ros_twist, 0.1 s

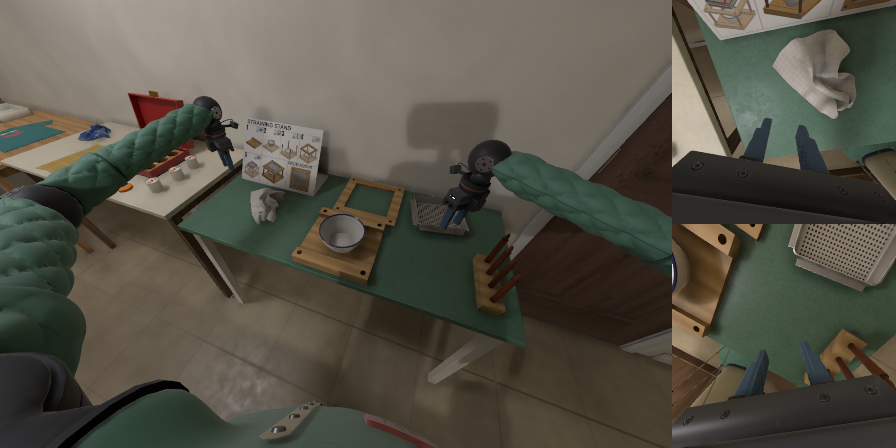R 673 -262 200, -5 8 -100, 53 -85 -9, 45. L 880 565 202, 0 0 -100, -58 -81 0, 35. Base. Camera 144 13 683, 69 10 -71, 15 -99 0

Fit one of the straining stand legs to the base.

right_twist: {linear: {x: -0.084, y: -0.242, z: 0.055}, angular: {x: -0.17, y: -0.06, z: -0.17}}
right_gripper: {position: 0.045}
left_twist: {linear: {x: 0.000, y: 0.000, z: 0.000}, angular: {x: 0.00, y: 0.00, z: 0.00}}
left_gripper: {position: 0.035}
cmd_vel: {linear: {x: 0.000, y: 0.000}, angular: {z: 0.00}}
